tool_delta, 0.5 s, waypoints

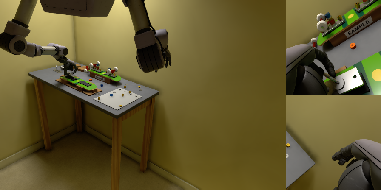R 127 342 1128, 0 100 0, 34 0 94, 96, tips 15 -12 123, 26 105 124, 5 106 125, -16 106 122, -40 102 103. L -477 505 1322, 1 100 1, -44 1 -90, 15, tips 15 -25 109, 23 -65 110, 5 -45 64, -12 -42 56, -28 -40 51. Base. Camera 1348, 4 43 90, 100 -8 0

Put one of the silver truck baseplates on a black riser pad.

R500500500 L500500506499500499485t501493498i500507497m500500500r500500500l500500500 B500500500
